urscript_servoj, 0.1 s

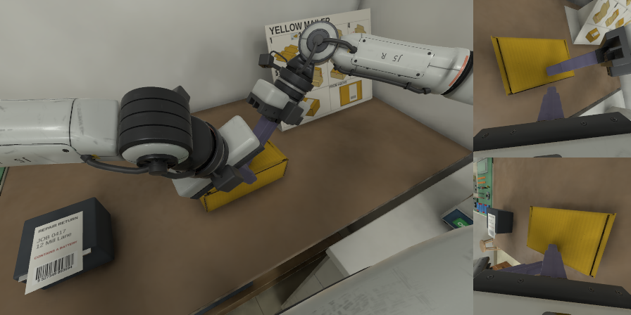R joints 87 61 -85 104 -63 74 -147, 433 -174 89, -7 54 -84, 10 -83 -54, 0. L joints 100 10 -95 112 -106 57 -67, 377 -157 101, 24 -52 -82, -1 -85 53, 0. Torso joints 291. Base. Camera 143 -31 440, 63 -27 -73, -39 -92 0
servoj([1.5240, 1.0637, -1.4754, 1.8159, -1.1056, 1.2978, -2.5617]) # right
rq_move(255) # right
servoj([1.7394, 0.1688, -1.6564, 1.9549, -1.8556, 0.9871, -1.1614]) # left
rq_move(255) # left
set_torso([0.291])
set_base([0.000, 0.000, 0.0000])

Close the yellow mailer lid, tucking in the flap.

servoj([1.5029, 1.0621, -1.4824, 1.8132, -1.1208, 1.2795, -2.5733]) # right
servoj([1.7390, 0.1679, -1.6559, 1.9524, -1.8526, 0.9868, -1.1645]) # left
set_base([0.000, 0.000, -0.0001])
